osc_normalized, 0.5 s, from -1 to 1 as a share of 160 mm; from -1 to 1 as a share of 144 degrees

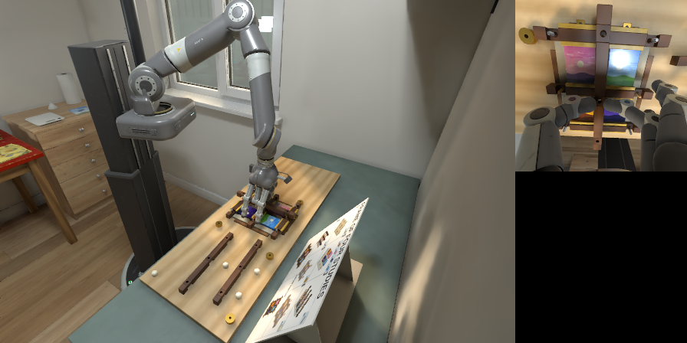R 505 -95 79, 0 0 -100, -37 -93 0, 10, tips 0 -20 158, 30 95 176, 0 14 160, -30 94 176. Base. Camera 622 -885 729, -15 83 -54, 98 19 1

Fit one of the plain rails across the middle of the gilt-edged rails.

[-0.001, 0.000, -0.097, 0.000, 0.000, 0.000, 1.00, 0.000, 0.000, 0.000, 0.000, 0.000, 0.000, 0.000, 0.000, 0.000, 0.000, 0.000, 0.000, 0.000, 0.000, 0.000]
